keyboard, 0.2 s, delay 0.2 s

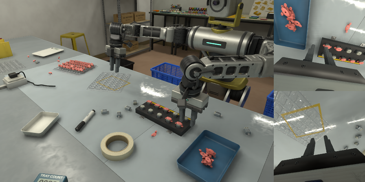R -127 376 936, -12 98 -13, 73 0 -68, 31. L 174 415 535, 6 100 7, -74 0 68, 31. Base. Camera 486, -1 48 88, 100 2 0

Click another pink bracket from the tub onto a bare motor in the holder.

L> d9 s14 k1 j1
